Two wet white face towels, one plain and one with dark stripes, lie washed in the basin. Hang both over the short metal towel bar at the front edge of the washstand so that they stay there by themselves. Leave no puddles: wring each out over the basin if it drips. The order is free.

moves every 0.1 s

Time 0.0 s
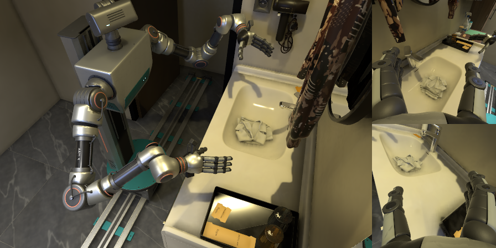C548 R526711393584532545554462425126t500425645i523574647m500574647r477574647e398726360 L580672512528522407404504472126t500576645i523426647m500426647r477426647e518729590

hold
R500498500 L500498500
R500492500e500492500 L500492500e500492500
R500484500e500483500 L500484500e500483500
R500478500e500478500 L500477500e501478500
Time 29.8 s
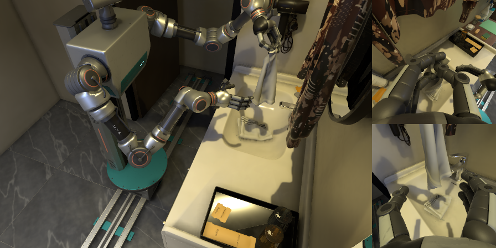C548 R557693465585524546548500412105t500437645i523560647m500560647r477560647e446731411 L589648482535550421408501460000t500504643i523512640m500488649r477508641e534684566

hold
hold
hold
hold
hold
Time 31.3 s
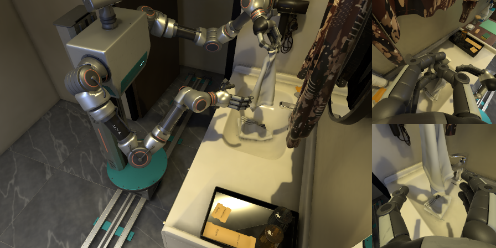C548 R557693465585524546548500412105t500437645i523560647m500560647r477560647e446731411 L589648482535550421408501460000t500504643i523512640m500488649r477508641e534685566

hold
hold
hold
hold
hold
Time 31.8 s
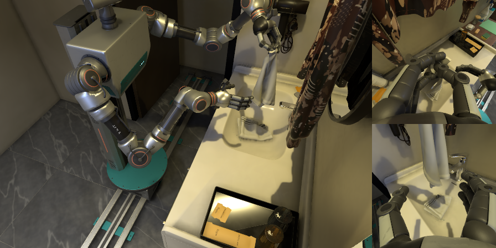C548 R557693465585524546548500412105t500437645i523560647m500560647r477560647e446731411 L589648482535550421408501460000t500504643i523512640m500488649r477508641e534685566

hold
hold
hold
hold
hold
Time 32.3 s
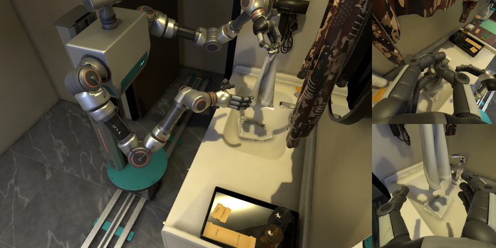C548 R557693465585524546548500412105t500437645i523560647m500560647r477560647e446731411 L589648482535550421408501460000t500504643i523512640m500488649r477508641e534685566

hold
hold
hold
hold
hold
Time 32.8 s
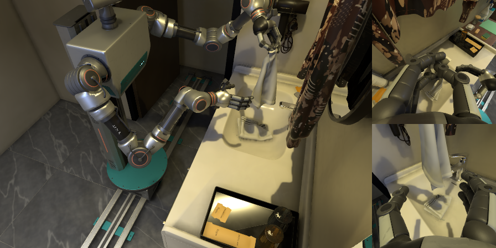C548 R557693465585524546548500412105t500437645i523560647m500560647r477560647e446731411 L589648482535550421408501460000t500504643i523512640m500488649r477508641e534685566

hold
R515503504500499499500t500496500i500505500m500505500r500505500
R530507507t500490500i500510500m500510500r500510500
R535508509501499499500t500492500
R535508509501498498500t500494500
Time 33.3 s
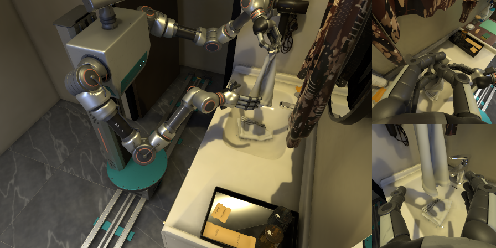C548 R568695468585523548549500413121t500430645i523569647m500569647r477569647e451728414 L589648482535550421408501460000t500504643i523512640m500488649r477508641e534684566

R533508511
R531508513501500499500
R530508516
R529508518t500504500i500498500m500498500r500498500
R529507519t500505500i500496500m500496500r500496500
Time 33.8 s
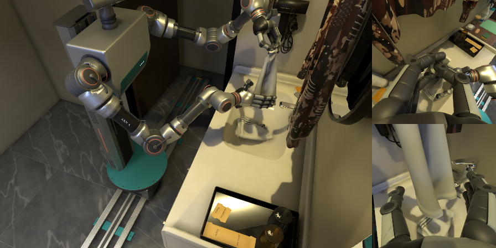C548 R585700475584521549550500414124t500429645i523570647m500570647r477570647e462722423 L589648482535550421408501460000t500504642i523512640m500488649r477508641e534684566

R526506518500500500500e518486516
R515504512t500503499i500496499m500496499r500496499
R505501504t500502499i500496499m500496499r500496499
Rt500502500i500496500m500496500r500496500
Rt500503500i500495500m500495500r500495500
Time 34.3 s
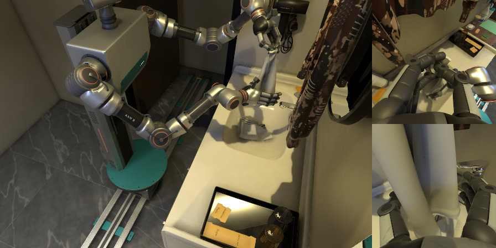C548 R593701480584521549550500414111t500434645i523563646m500563646r477563646e467718427 L589648482535550421408501460000t500504642i523512640m500488649r477508641e534684566

Rt500503500i500495500m500495500r500495500
Rt500503500i500495500m500495500r500495500
Rt500503500i500495500m500495500r500495500
Rt500503500i500495500m500495500r500495500
Rt500504500i500495500m500495500r500495500
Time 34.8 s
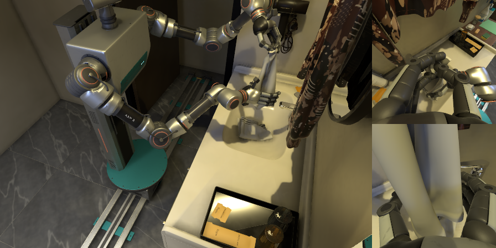C548 R593701480584521549550500414100t500438645i523556647m500556647r477556647e467718427 L589648482535550421408501460000t500504642i523512640m500488649r477508641e534684566

Rt500504500i500495500m500495500r500495500
Rt500504500i500495500m500495500r500495500
Rt500504500i500495500m500495500r500495500
Rt500505500i500495500m500495500r500495500
Rt500505500i500495500m500495500r500495500
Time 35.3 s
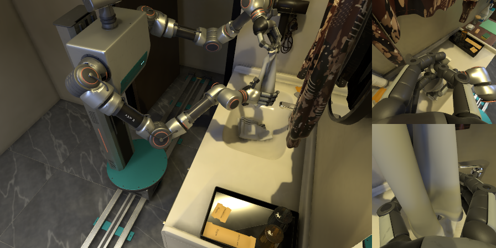C548 R593701480584521549550500414089t500443645i523549646m500549646r477549646e467718427 L589648482535550421408501460000t500504642i523512640m500488649r477508641e534684566

Rt500505500i500495500m500495500r500495500
Rt500505500i500495500m500495500r500495500
Rt500505500i500495500m500495500r500495500
Rt500505500i500495500m500495500r500495500
Rt500505500i500495500m500495500r500495500
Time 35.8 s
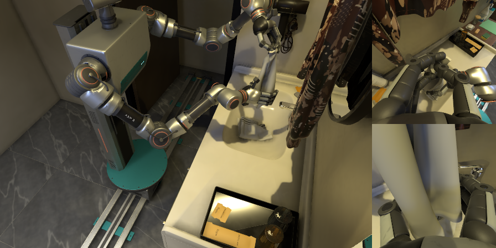C548 R593701480584521549550500414074t500450645i523542646m500542646r477542646e467718427 L589648482535550421408501460000t500504642i523512640m500488649r477508641e534684566

Rt500505500i500495500m500495500r500495500
Rt500505500i500495500m500495500r500495500
Rt500504500i500495500m500495500r500495500
Rt500504500i500495500m500495500r500495500
Rt500505500i500495500m500495500r500495500
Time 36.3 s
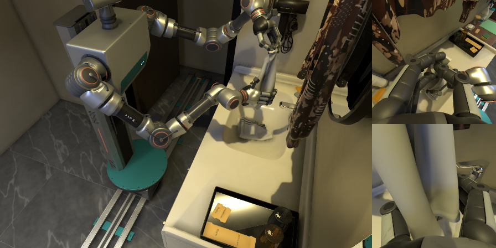C548 R593701480584521549550500414061t500456645i523535646m500535646r477535646e467718427 L589648482535550421408501460000t500504642i523512640m500488649r477508641e534684566

Rt500505500i500495500m500495500r500495500
Rt500505500i500495500m500495500r500495500
Rt500505500i500495500m500495500r500495500
Rt500505500i500495500m500495500r500495500
Rt500505500i500495500m500495500r500495500
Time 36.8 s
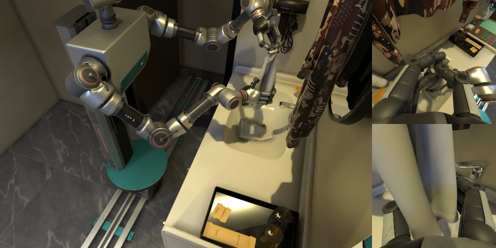C548 R593701480584521549550500414049t500462645i523528647m500528647r477528647e467718427 L589648482535550421408501460000t500504642i523512640m500488649r477508641e534684566

Rt500505500i500495500m500495500r500495500
Rt500505500i500495500m500495500r500495500
Rt500505500i500495500m500495500r500495500
Rt500506500i500495500m500495500r500495500
Rt500506500i500495500m500495500r500495500
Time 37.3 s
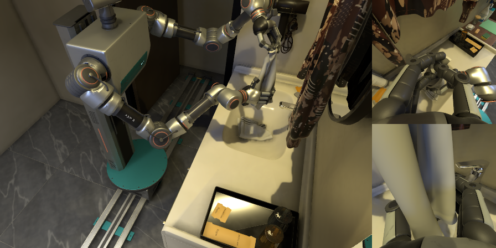C548 R593701480584521549550500414034t500469645i523520647m500520647r477521647e467718427 L589648482535550421408501460000t500504642i523512640m500488649r477508641e534684566

Rt500506500i500495500m500495500r500495500
Rt500506500i500495500m500495500r500495500
Rt500506500i500495500m500495500r500495500
Rt500506500i500495500m500495500r500495500
Rt500506500i500495500m500495500r500495500
